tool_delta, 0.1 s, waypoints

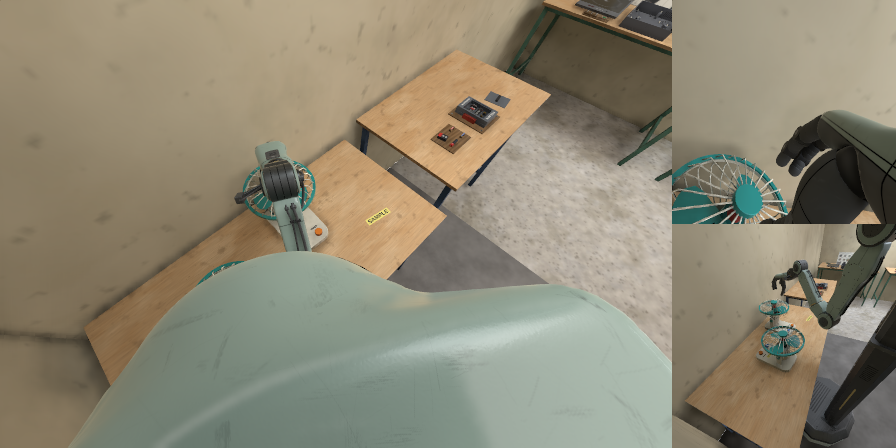R -188 604 486, -9 95 29, -30 -30 91, 64, tips 20 14 148, 31 98 150, 8 97 149, -13 48 79. Base. Camera 975, 0 89 46, 100 0 0

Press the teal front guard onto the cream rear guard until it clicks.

R500498496498500500501t499499500i500499500m500500500r500500500 B500500500
